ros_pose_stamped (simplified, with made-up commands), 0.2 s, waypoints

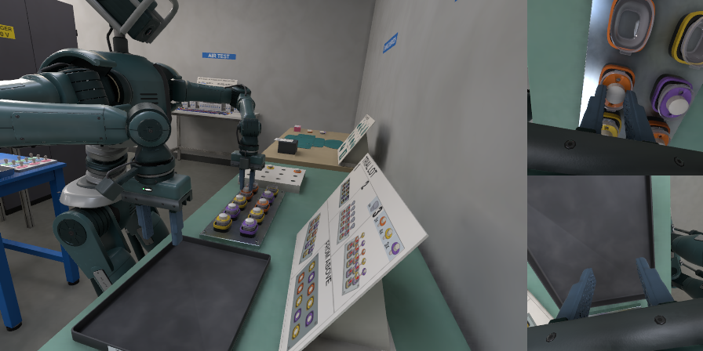R 282 -395 131, 2 11 -99, -98 21 0, 50. L 400 78 60, -1 0 -100, 97 -23 0, 22. Base. Camera 467 -857 414, -1 95 -31, 100 3 7
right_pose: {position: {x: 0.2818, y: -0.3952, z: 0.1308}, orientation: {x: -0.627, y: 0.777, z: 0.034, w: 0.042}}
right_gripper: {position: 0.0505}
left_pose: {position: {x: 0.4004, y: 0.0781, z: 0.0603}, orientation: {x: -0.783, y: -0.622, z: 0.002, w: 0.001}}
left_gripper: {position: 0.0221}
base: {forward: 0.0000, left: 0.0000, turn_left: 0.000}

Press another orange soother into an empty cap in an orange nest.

right_pose: {position: {x: 0.2820, y: -0.3952, z: 0.1306}, orientation: {x: -0.627, y: 0.777, z: 0.035, w: 0.042}}
left_pose: {position: {x: 0.4004, y: 0.0781, z: 0.0512}, orientation: {x: -0.783, y: -0.622, z: 0.002, w: 0.001}}
left_gripper: {position: 0.0121}
base: {forward: 0.0001, left: -0.0001, turn_left: 0.000}
